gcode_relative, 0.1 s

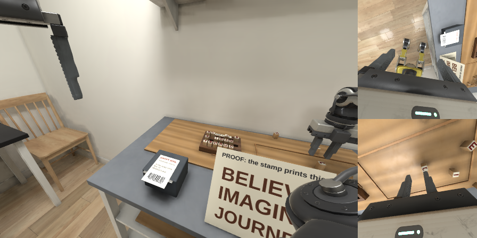R 81 -687 82, 1 0 -100, -91 -42 -1, 32. L 341 5 356, 0 0 -100, 0 -100 0, 110. Base. Camera 112 -57 397, 71 -56 -43, -62 -78 0

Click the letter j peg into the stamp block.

T1 G91 G1 X-2.8 Y-1.8 Z-2.2 A-0.1 B-0.1 C0.6 S31.9
